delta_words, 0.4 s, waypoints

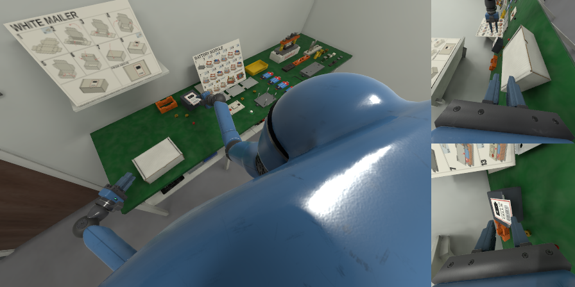R -106 678 741, -56 55 62, 37 84 -41, 34. L -406 669 211, 32 24 91, 18 93 -31, 19. Base. Camera 800, 0 86 51, 100 0 0

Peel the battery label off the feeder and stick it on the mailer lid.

R left 10 down 37 away 13 tipaway 4 tipleft 4 L right 0 tipaway 0 B500500500
